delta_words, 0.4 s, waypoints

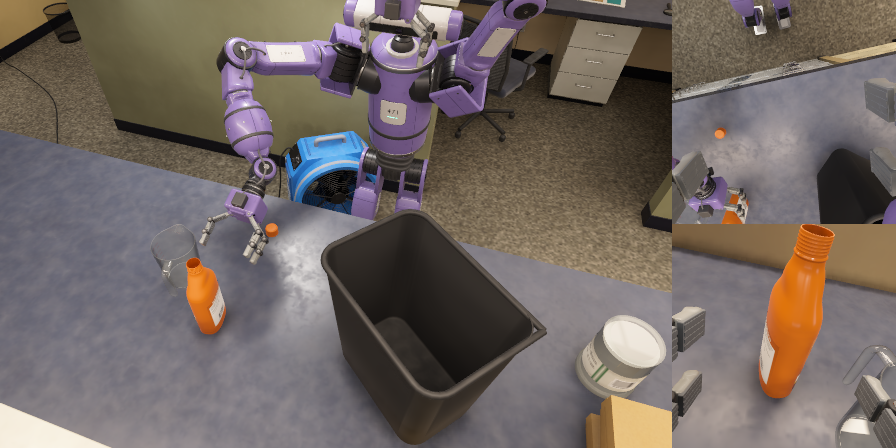R -290 954 782, -35 37 -86, -93 0 37, 128. L 138 567 1080, 0 100 0, 95 0 -32, 128. Camera 1124, 0 73 68, 100 0 0

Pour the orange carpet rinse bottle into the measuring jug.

R left 7 down 12 near 18 tipaway 0 close 28 L right 0
